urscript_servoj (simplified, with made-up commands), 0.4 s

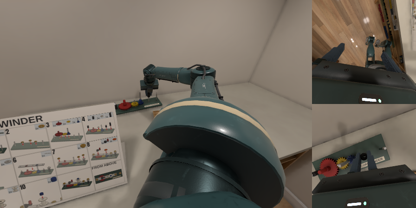R joints 81 88 -90 70 -104 62 43, 412 -719 87, 26 -34 -90, -82 -58 -1, 18. L joints -3 124 33 118 -47 96 -138, 306 294 338, 0 0 -100, 0 -100 0, 110. Torso joints 347. Base. Head -66 34. Camera 66 -81 493, 34 -75 -56, -91 -41 0
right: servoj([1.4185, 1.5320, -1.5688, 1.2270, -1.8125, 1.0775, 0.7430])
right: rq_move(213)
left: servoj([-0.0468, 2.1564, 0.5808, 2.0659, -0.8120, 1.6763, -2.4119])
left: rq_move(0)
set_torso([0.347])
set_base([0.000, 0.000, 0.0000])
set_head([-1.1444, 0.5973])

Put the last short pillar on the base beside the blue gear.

right: servoj([1.3858, 1.5221, -1.5867, 1.2160, -1.8023, 1.0304, 0.7545])
right: rq_move(234)
set_base([0.000, 0.000, -0.0001])
